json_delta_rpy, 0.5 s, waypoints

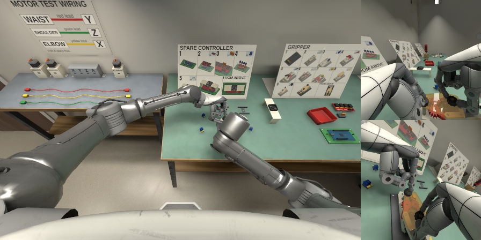R 494 -244 915, 3 -3 -100, 76 -64 5, 9, tips 17 33 122, 18 68 123, 7 48 68, -11 47 60. L 568 -224 930, -39 -51 -77, -48 82 -31, 0, tips 23 -48 87, 18 -54 135, 7 -47 80, -11 -43 71. Base. Head 0 55. Camera 124 0 1530, 57 0 -82, 0 -100 0

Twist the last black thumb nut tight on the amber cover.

{"right": {"position": {"x": 2.5, "y": -0.3, "z": 0.4}, "rotation": {"roll": -0.2, "pitch": 0.1, "yaw": 34.7}, "grip": 0.12, "thumb": {"thumb_x": -0.2, "thumb_y": -1.9, "thumb_z": 0.0}, "index": {"index_x": -0.2, "index_y": 2.3, "index_z": 0.2}, "middle": {"middle_x": 0.0, "middle_y": 0.0, "middle_z": -0.1}, "ring": {"ring_x": 0.0, "ring_y": -0.8, "ring_z": 0.5}}, "left": {"position": {"x": 1.6, "y": -0.8, "z": -6.9}, "rotation": {"roll": 0.1, "pitch": -0.2, "yaw": 0.3}, "thumb": {"thumb_x": 0.0, "thumb_y": 0.5, "thumb_z": 0.4}, "index": {"index_x": -2.0, "index_y": -10.9, "index_z": 2.0}, "middle": {"middle_x": 0.0, "middle_y": 0.0, "middle_z": -0.1}, "ring": {"ring_x": 0.0, "ring_y": 0.0, "ring_z": -0.1}}, "base": {"forward": 0.2, "left": 0.1, "turn_left": 0.0}, "head": {"pan": 0.1, "tilt": 0.0}}
